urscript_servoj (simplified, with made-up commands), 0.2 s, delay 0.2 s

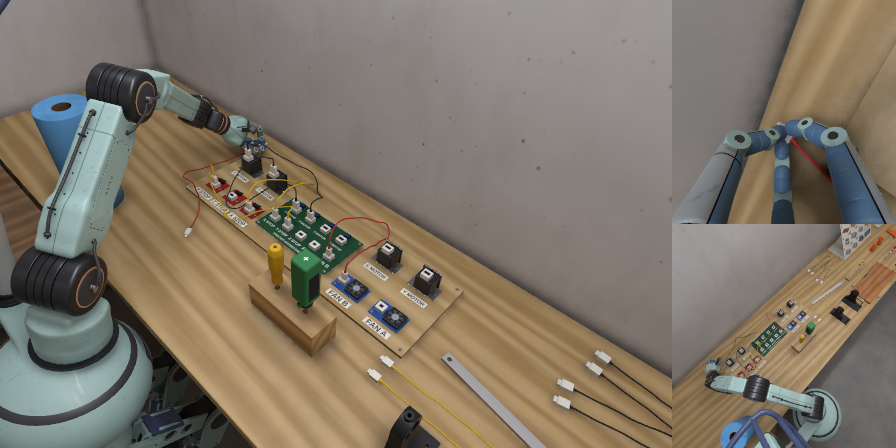R joints -31 35 87 -81 35 -74, 643 249 874, 73 -15 -66, -65 14 -75, 3, tips 0 -5 144, 11 3 145, -11 4 145. Torso joints 153. Base. Camera -101 -732 1679, 55 48 -69, 68 -73 4
servoj([-0.5401, 0.6047, 1.5155, -1.4126, 0.6127, -1.2931])
rq_move(250)
set_thumb([0.000, -0.005, 0.144])
set_index([0.011, 0.003, 0.145])
set_middle([-0.011, 0.004, 0.145])
set_torso([0.153])
set_base([0.000, 0.000, 0.0000])

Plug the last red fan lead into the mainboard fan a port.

servoj([-0.5413, 0.5910, 1.5131, -1.3830, 0.6158, -1.3254])
rq_move(252)
set_thumb([0.000, 0.008, 0.137])
set_index([-0.008, -0.004, 0.133])
set_middle([0.008, -0.004, 0.133])
set_base([0.000, 0.000, 0.0001])
